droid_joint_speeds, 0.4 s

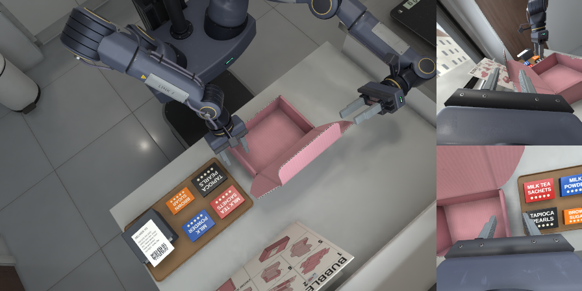R joints -3 28 10 109 -55 36 -125, 510 -163 112, 38 -2 -92, -7 -100 0, 57. L joints 12 74 2 26 66 102 38, 661 113 229, -9 -100 2, -77 6 -63, 44. Torso joints 480. Base. Camera 821 -305 1051, -37 12 -92, 61 78 -14

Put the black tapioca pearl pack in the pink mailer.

[0.02, 0.00, -0.17, -0.17, 0.40, 0.32, 0.71, 0.20, -0.13, -0.26, -0.32, 0.09, -0.29, -0.02, -1.12, 0.60, 0.002, 0.000, 0.000, 0.000]
